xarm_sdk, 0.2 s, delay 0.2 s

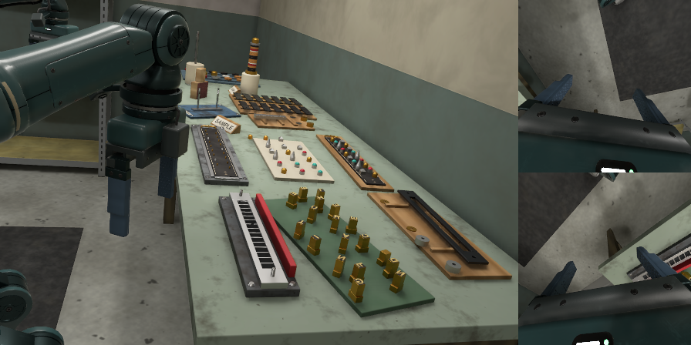R 327 -400 932, 0 0 -100, 71 71 0, 110. L 327 399 935, 0 0 -100, -70 71 0, 110. Base. Camera 162 -907 1201, 51 78 -36, 86 -49 14
right.set_servo_cartesian([326.7, -399.9, 932.1, -179.8, -0.1, 135.1])
right.set_gripper_position(850)
left.set_servo_cartesian([326.5, 399.4, 934.9, 180.0, -0.2, -135.5])
left.set_gripper_position(850)
base.move(0.0, 0.0, 0.0)

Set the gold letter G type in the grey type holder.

right.set_servo_cartesian([328.7, -399.8, 931.1, -179.7, -0.3, 135.1])
left.set_servo_cartesian([328.7, 399.3, 933.8, 179.8, -0.4, -135.5])
base.move(86.8, 12.5, -7.4)
